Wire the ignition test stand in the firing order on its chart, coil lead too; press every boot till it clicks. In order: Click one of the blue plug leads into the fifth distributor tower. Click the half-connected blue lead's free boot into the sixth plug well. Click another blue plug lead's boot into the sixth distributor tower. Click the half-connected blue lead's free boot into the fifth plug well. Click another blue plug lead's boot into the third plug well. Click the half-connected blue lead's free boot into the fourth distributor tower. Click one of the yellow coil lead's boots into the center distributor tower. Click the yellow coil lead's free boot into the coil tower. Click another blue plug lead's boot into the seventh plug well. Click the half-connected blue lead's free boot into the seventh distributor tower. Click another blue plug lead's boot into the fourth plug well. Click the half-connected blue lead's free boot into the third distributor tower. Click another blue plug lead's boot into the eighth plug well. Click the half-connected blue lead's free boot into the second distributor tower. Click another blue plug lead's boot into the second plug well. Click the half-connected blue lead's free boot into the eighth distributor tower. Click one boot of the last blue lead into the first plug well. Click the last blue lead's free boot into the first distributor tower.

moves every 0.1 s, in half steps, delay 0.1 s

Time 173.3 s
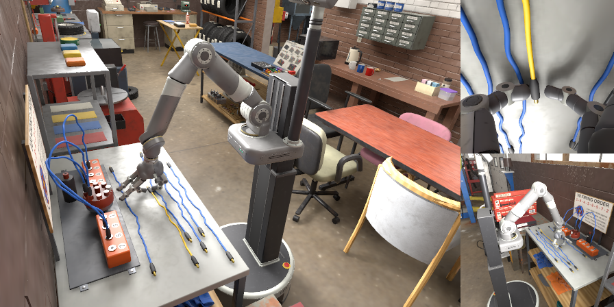C530 R422723541488599509412493454020t500478656i530625656m500522660r470625657e474570562

Rt500498504
hold
Rt500501503m500496500
Rt500502502m500495500
Rt500498502m500495500
Rt500497502m500495500
Rm500495500
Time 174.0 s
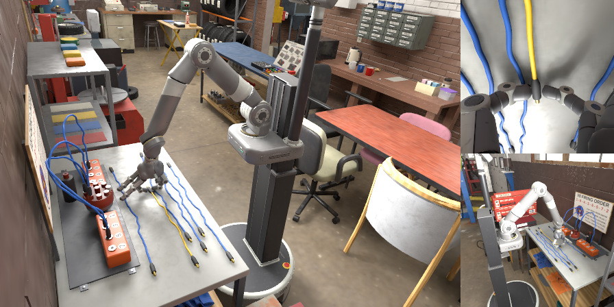C530 R422723541488599509411494454014t500479656i530625656m500517660r470625657e474570562

Rm500495500
Rm500495500
Rt500499503m500499500
Rt500505500i500496503m500491495r500498502
Rt500511497i500493506m500482489r500494505
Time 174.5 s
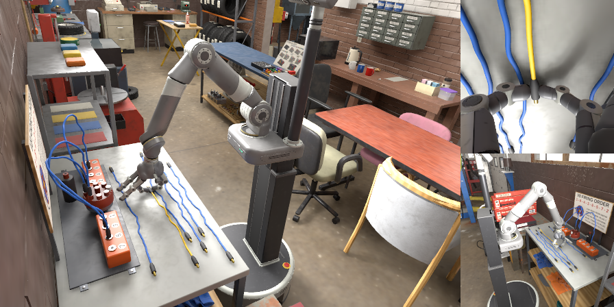C530 R422723541488599509412493454010t500478655i530625657m500512660r470625657e474570562

R500510500t500515494i500493506m500477484r500492507
Rt500515494i500492506m500477484r500492506
Rt500515494i500492506m500476484r500492506
Ri500492506r500492506
Rt500516493i500492505r500492505
